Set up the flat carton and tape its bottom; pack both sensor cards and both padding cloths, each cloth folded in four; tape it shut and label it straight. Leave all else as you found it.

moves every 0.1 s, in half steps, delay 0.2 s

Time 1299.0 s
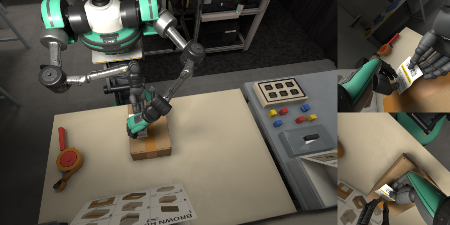C559 R462693360514534407489594533000t515543624i520553625m504553625r488549622l473550610e381653380 L465691342500600500599500515013t515467624i521439625m504439626r488439622l472437609e527653416

L499500502
hold
hold
L500502500
L501506498
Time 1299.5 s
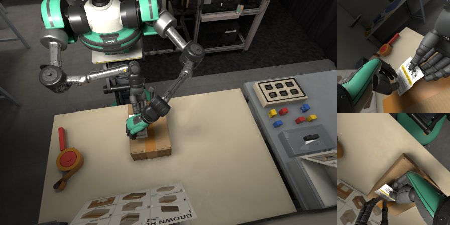C559 R462693360514534407489594533000t515543624i520553625m504553625r488549622l473550610e381653380 L465692342500600500599500515013t515467624i521439625m504439626r488439622l472437609e526653416

L501508498
L501508498
L498508499
L498510499
L500510500
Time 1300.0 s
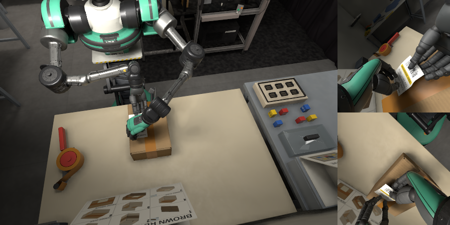C559 R462693360514534407489594533000t515543624i520553625m504553625r488549622l473550610e381653380 L465693341500600500599500515013t515467624i521439625m504439626r488439622l472437609e526654416

L501510498
L501508498
L500508500
L500508500
L500510500
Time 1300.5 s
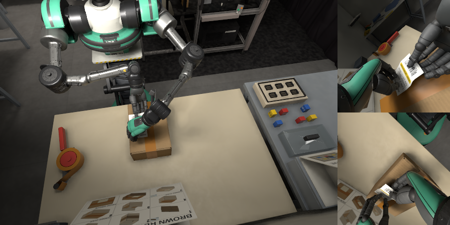C559 R462693360514534407489594533000t515543624i520553625m504553625r488549622l473550610e381653380 L465696341500600500599500515013t515467624i521439625m504439626r488439622l472437609e526655416

L500510500
L499510502
L499510502
L500500500
hold
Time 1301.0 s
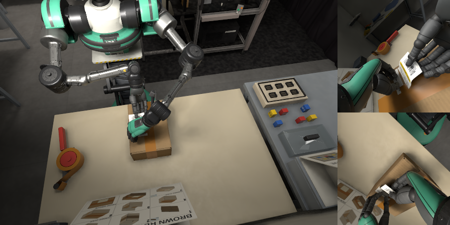C559 R462693360514534407489594533000t515542624i520553625m504553625r488549622l473550610e381653380 L465698341500600500599500515013t515467624i521440625m504440625r488439622l472437609e525656416

Rt500515494i500492497m500495498 L500500500
hold
hold
hold
Li501500500
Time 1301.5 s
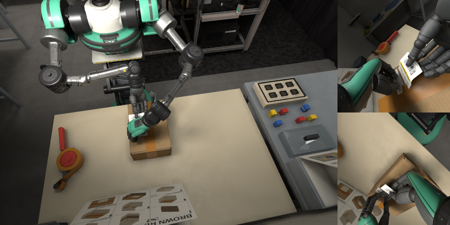C559 R462693360514534407489594533000t515543624i521553625m504553625r488549622l473550610e381653380 L465698341500600500599500515013t515467624i521440625m504440626r488439622l472437609e525656416

Lm500500499
L499502502
L499504502
L500506500
Lm500500501
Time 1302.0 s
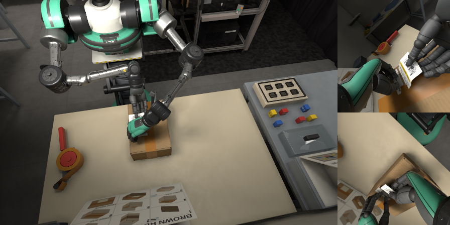C559 R462693360514534407489594533000t515543624i521553625m504553625r488549622l473550610e381653380 L465698341500600500599500515013t515467624i522440625m504440625r488439622l472437609e525656416

Li499500500
hold
hold
hold
hold
hold
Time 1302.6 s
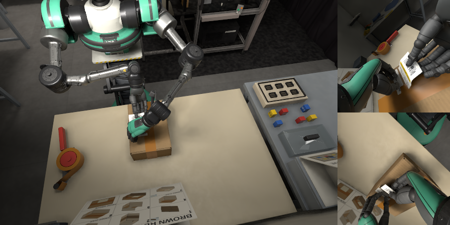C559 R462693360514534407489594533000t515543624i521553625m504553625r488549622l473550610e381653380 L465698341500600500599500515013t515467624i521440625m504440625r488439622l472437609e525656416

hold
Lt500499500
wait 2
Rt501510496i500494498m500497498
Rt500503499i500498499m500499499
Rt500499500i500501500m500501500r500501500l500501500
Rt500499500i500502500m500501500r500502500l500502500 Li501500501
Rt500498500i500502500m500502500r500503500l500503500
Rt500498500i500503500m500502500r500503500l500503500
